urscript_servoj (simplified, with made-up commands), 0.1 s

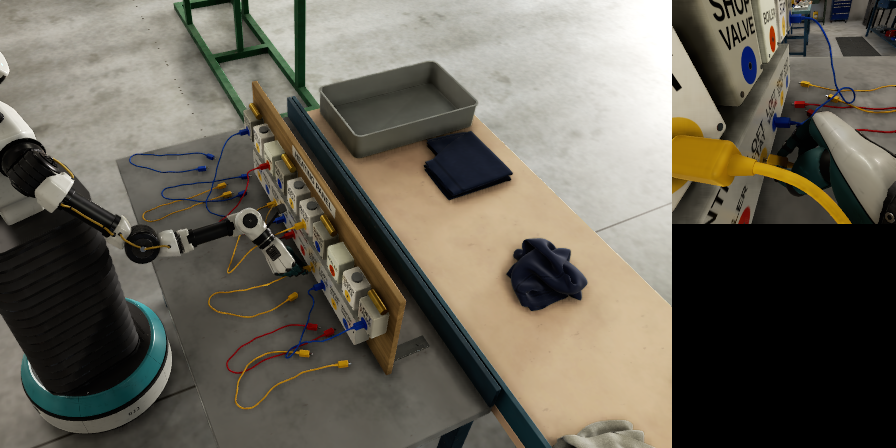R joints 31 35 59 -16 -65 119, 530 -671 69, 59 -26 -77, -40 -92 1, 2, tips 14 35 124, 16 59 125, 7 45 63, -10 43 55, -22 42 51. Torso joints 369. Base. Camera -223 -1583 1506, 48 50 -72, 75 -66 4
servoj([0.5358, 0.6102, 1.0220, -0.2872, -1.1376, 2.0816])
rq_move(249)
set_thumb([0.014, 0.035, 0.124])
set_index([0.016, 0.059, 0.125])
set_middle([0.007, 0.045, 0.063])
set_ring([-0.010, 0.043, 0.055])
set_little([-0.022, 0.042, 0.051])
set_torso([0.369])
set_base([0.000, 0.000, 0.0000])

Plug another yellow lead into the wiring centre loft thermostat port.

servoj([0.5433, 0.6079, 1.0110, -0.2903, -1.1300, 2.0805])
rq_move(255)
set_thumb([0.017, 0.056, 0.115])
set_index([0.019, 0.038, 0.116])
set_ring([-0.010, 0.044, 0.055])
set_little([-0.021, 0.041, 0.051])
set_base([0.000, 0.000, 0.0006])
